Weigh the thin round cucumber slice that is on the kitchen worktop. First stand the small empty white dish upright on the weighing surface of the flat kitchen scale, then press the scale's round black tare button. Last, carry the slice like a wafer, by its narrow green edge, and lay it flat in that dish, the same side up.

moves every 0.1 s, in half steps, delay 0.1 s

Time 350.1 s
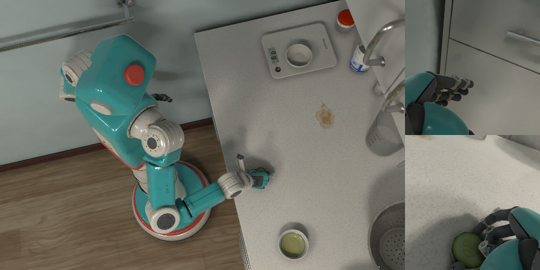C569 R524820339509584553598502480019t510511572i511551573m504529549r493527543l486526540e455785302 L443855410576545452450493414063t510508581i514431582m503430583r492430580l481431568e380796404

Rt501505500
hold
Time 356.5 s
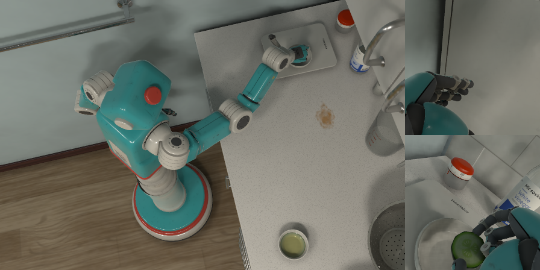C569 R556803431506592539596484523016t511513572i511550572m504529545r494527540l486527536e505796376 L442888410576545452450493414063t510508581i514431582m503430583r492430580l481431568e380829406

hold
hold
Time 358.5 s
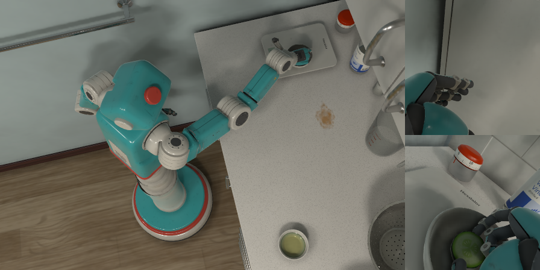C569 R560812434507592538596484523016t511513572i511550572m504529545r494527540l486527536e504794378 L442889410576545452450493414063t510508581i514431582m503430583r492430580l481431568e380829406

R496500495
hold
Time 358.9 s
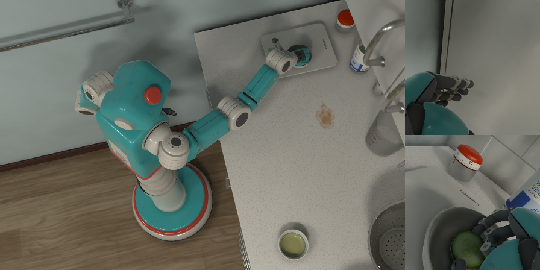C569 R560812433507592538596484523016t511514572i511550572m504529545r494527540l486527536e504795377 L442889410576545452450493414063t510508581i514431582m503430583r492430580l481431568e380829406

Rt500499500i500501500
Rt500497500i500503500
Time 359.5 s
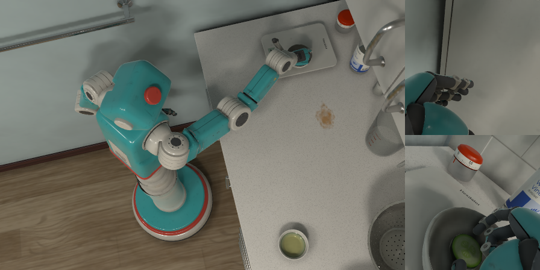C569 R560812433507592538596484523018t511513572i511552572m504529545r494527540l486527536e504795377 L442889410576545452450493414063t510508581i514431582m503430583r492430580l481431568e380829406

Ri499503500
Rt499494501i499504500
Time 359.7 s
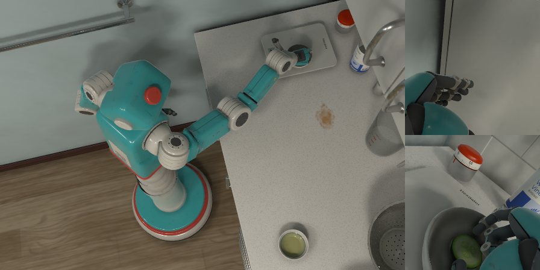C569 R560812433507592538596484523018t510512572i510551572m504529545r494527540l486527536e504795377 L442889410576545452450493414063t510508581i514431582m503430583r492430580l481431568e380829406

hold
Rt500494501
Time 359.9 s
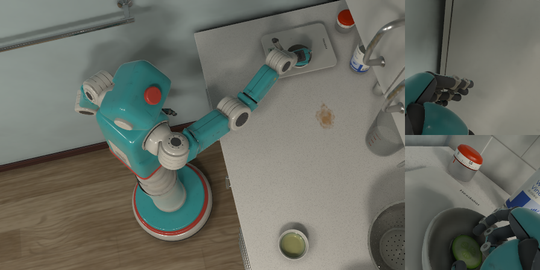C569 R560812433507592538596484523018t510512572i510551572m504529545r494527540l486527536e504794377 L442889410576545452450493414063t510508581i514431582m503430583r492430580l481431568e380829406

Rt500493500i500505500
hold
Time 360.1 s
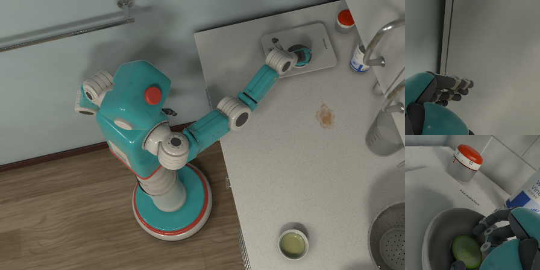C569 R560812433507592538596484523019t510512572i510551572m504529545r494527540l486527536e504794377 L442889410576545452450493414063t510508581i514431582m503430583r492430580l481431568e380829406

Ri499506500
Rt500493499i499506500
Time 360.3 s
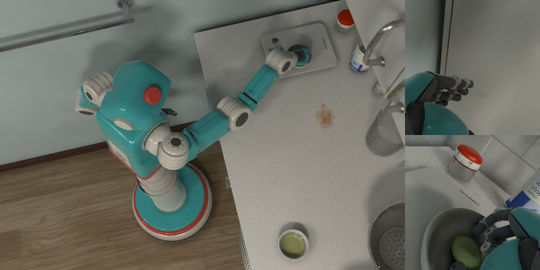C569 R560812433507592538596484523020t510511572i510552572m504529545r494527540l486527536e504794377 L442888410576545452450493414063t510508581i514431582m503430583r492430580l481431568e380829406

R497500497t500493499i499507500
R497494497t501492499
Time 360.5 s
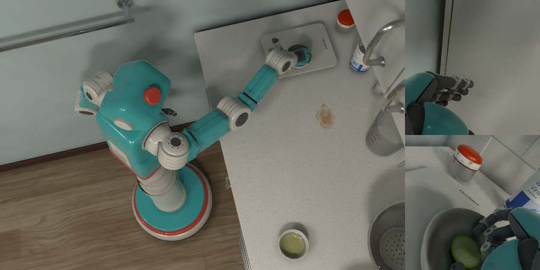C569 R560812433506592538596484523020t510510572i510552572m504529545r494527540l486527536e504794377 L442889410576545452450493414063t510508581i514431582m503430583r492430580l481431568e380829406

R497488497t500494500i500502501m500500504r500499504l500499503
R497478497t499499500i500496500m500500503r500499503
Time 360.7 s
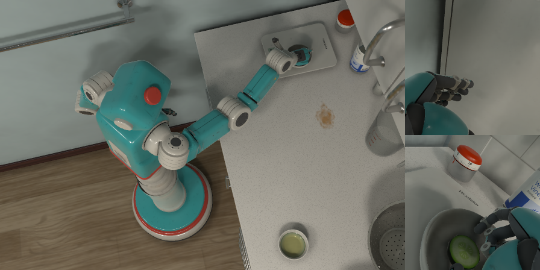C569 R560811433506592538596484523025t511507572i510555572m504529546r494527540l486526536e504794377 L443889410576545452450493414063t510508581i514431582m503430583r492430580l481431568e380829406

R497468497t499502500m500500501r500500501l500500501
R496454495504504500500m500500498r500500498l500500499
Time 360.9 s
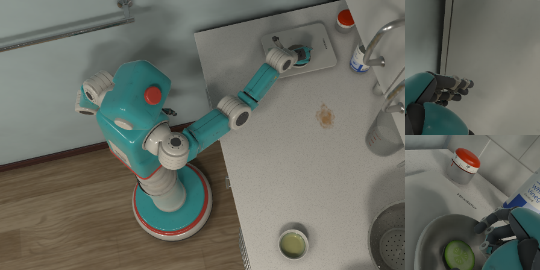C569 R560808433507592538596484523023t510507572i510551572m504529548r494527543l486526538e504792378 L443889410576545452450493414063t510508581i514431582m503430583r492430580l481431568e380829406

R493442492511506502500t500501500i500503500m500500501r500500501l500500501
R485432484518510502500l500500501
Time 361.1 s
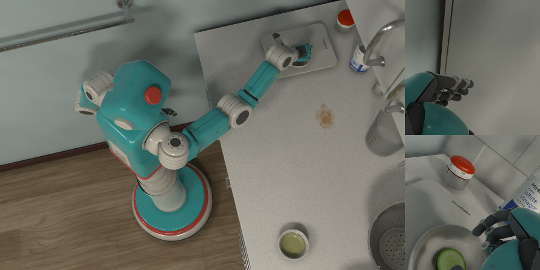C569 R560802433507591541597484520021t510509572i510550572m504529547r494527541l486526538e504791378 L442889410576545452450493414063t510508581i514431582m503430583r492430580l481431568e380829406

R476428475522514502500r500500501
R469432469523516504500m500500501r500500501l500500501
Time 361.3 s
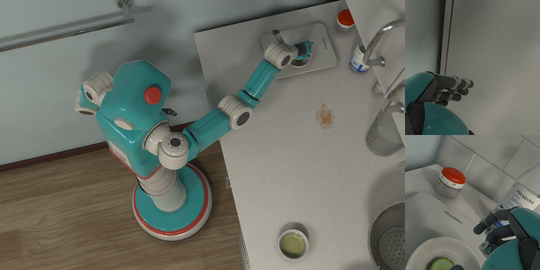C569 R558797432508588546597483516023t510509572i510553572m504529548r494526543l486526539e505792377 L442889410576545452450493414063t510508581i514431582m503430583r492430580l481431568e380829406

R468440467523516504500
R473454474518512502500
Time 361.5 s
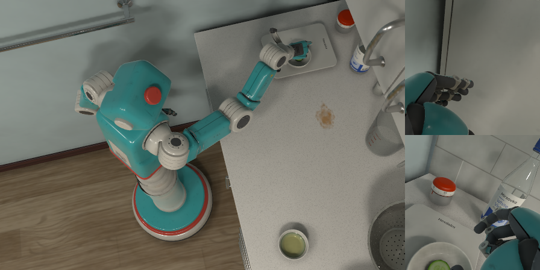C569 R555789429510584553598484508023t510509572i510554572m504529549r494526543l486526539e505794376 L442889410576545452450493414063t510508581i514431582m503430583r492430580l481431568e380829406

R480470482511508502500
R490484491507504502500
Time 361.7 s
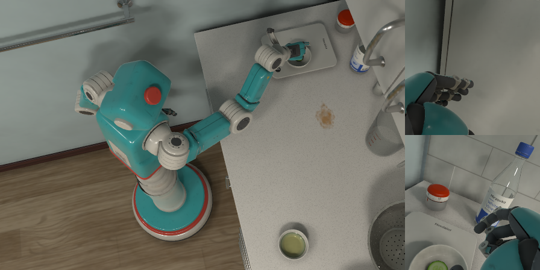C569 R553785427511581557599484503023t510509572i510554572m504529549r494526544l486526540e505796375 L442888410576545452450493414063t510508581i514431582m503430583r492430580l481431568e380829406

R496494495
hold
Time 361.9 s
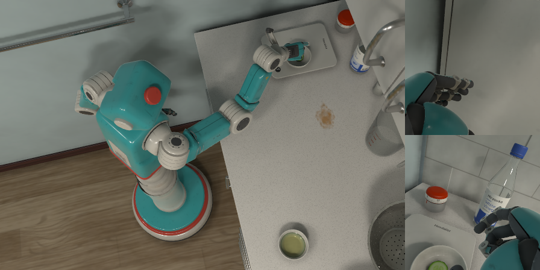C569 R552784426512580559599484502023t510509572i510554572m504529549r494526544l486526540e505796375 L442889410576545452450493414063t510508581i514431582m503430583r492430580l481431568e380829406

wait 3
R498498501
hold
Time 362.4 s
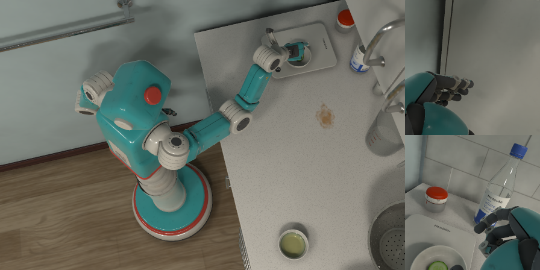C569 R552784426512580559599484502023t510509572i510554572m504529549r494526544l486526540e505796375 L442889410576545452450493414063t510508581i514431582m503430583r492430580l481431568e380829406

R500498500
hold
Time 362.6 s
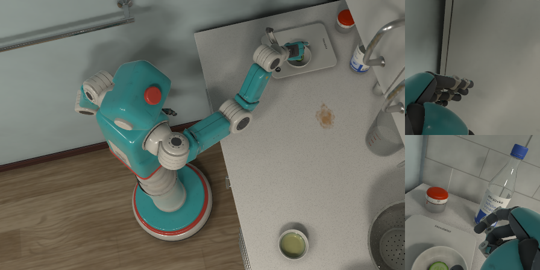C569 R552784426512580559599484502023t510509572i510554572m504529549r494526544l486526540e505796375 L442889410576545452450493414063t510508581i514431582m503430583r492430580l481431568e380829406

hold
hold
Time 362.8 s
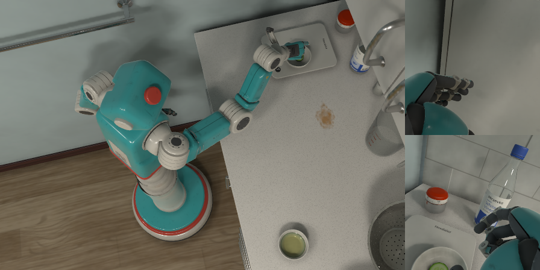C569 R552784427512580559599484502023t510509572i510554572m504529549r494526544l486526540e505796376 L442889410576545452450493414063t510508581i514431582m503430583r492430580l481431568e380829406

hold
hold
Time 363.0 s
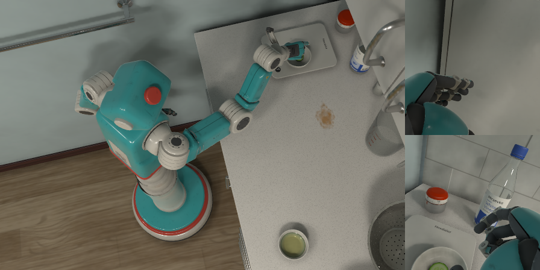C569 R552784427512580559599484502023t510509572i510554572m504529549r494526544l486526540e505796376 L442889410576545452450493414063t510508581i514431582m503430583r492430580l481431568e380829406

hold
hold
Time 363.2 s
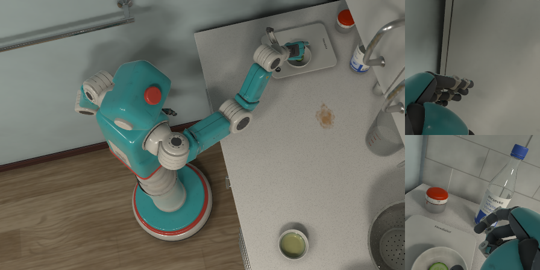C569 R552784427512580559599484502023t510509572i510554572m504529549r494526544l486526540e505796375 L442889410576545452450493414063t510508581i514431582m503430583r492430580l481431568e380829406

hold
hold
